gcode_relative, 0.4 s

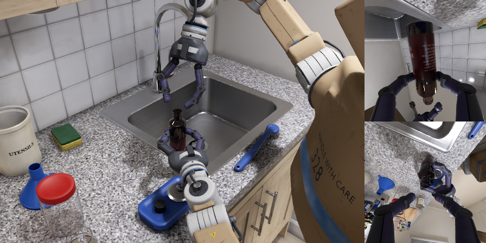R 360 -301 413, 25 37 -89, -89 46 -6, 39, tips 0 -28 146, 0 27 147. L 359 -300 314, 17 -98 -2, 98 17 6, 36, tips 0 27 145, 0 -26 146. Camera 390 399 832, -5 -82 -57, -100 5 1

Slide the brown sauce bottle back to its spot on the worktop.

T1 G91 G1 X-1.5 Y-4.1 Z-26.5 A2.3 B1.5 C-5.9 S38.8
T2 G91 G1 X-0.2 Y-0.3 Z0.0 A0.0 B0.0 C0.0 S21.0
